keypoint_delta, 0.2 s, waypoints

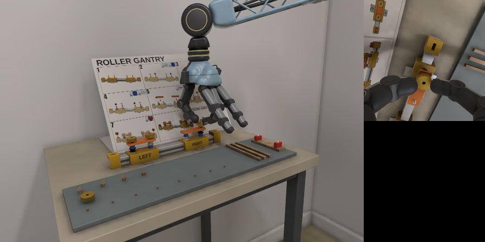R 45 202 738, 0 100 -1, 72 -1 -69, 17, tips 0 -22 158, 30 122 159, 0 19 160, -30 119 162. Camera 272, -1 26 97, 100 5 0

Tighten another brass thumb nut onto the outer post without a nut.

R499500499518500496483500507t500505498i500492506m500494497r500496503
